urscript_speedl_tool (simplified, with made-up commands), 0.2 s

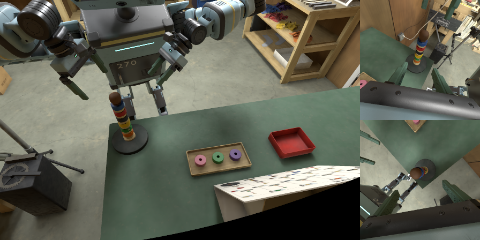R -288 382 509, 24 97 9, -32 17 -93, 110. L -105 438 603, -68 61 -40, -51 0 86, 62. Camera 709, -2 75 66, 100 3 0

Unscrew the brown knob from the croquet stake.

right: speedl(in_tool([0.047, -0.024, 0.014, -0.08, -0.09, 0.04]), a=5)
right: rq_move(0)
left: speedl(in_tool([0.000, 0.000, 0.000, 0.00, 0.00, 0.00]), a=5)
left: rq_move(110)
